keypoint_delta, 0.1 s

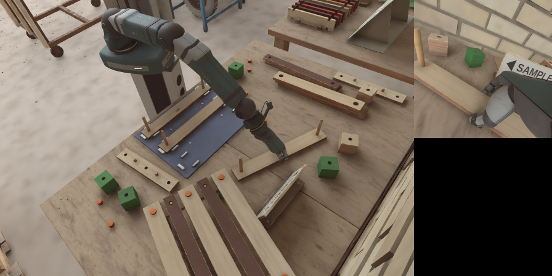R 177 872 608, 29 95 15, 46 0 -89, 32, tips 15 14 124, 15 79 125, 6 44 65. Base. Camera 1738, -9 77 63, 99 12 0

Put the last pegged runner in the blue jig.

R499499500507501486494501512t501522496i503478495m500501498 B500500500
